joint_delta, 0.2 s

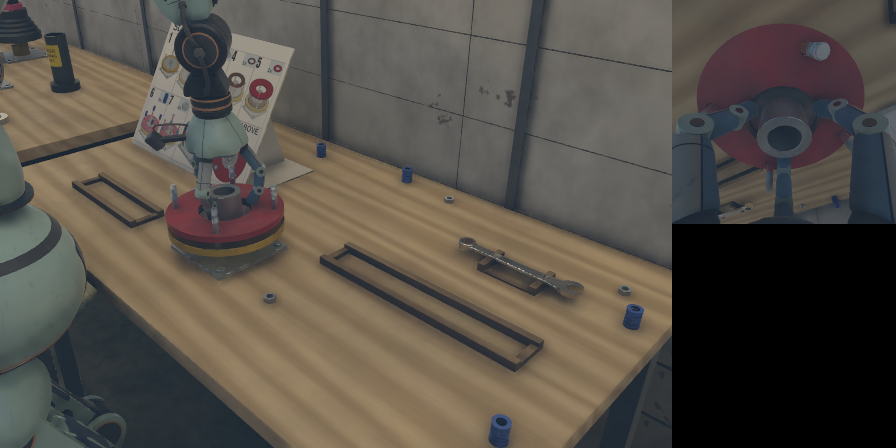R joints 24 16 139 18 17 -72, 285 -123 92, 4 3 -100, 86 51 5, 69, tips 0 -40 146, 38 22 146, -38 22 146. Torso joints 285. Base. Camera -210 -906 544, 60 64 -48, 72 -69 0

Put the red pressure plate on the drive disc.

R501500501501499497514t500487501i504502500m497502500 B500500500
